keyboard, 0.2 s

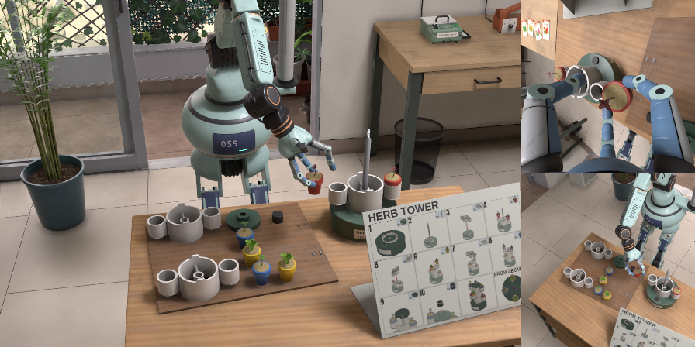R 131 919 1503, 57 82 -10, -81 58 13, 60, tips 0 -44 147, 30 16 149, -31 17 149. Base. Camera 1142, -1 52 85, 100 2 0

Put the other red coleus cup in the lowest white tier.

> d32 r5 w26 e6 x15
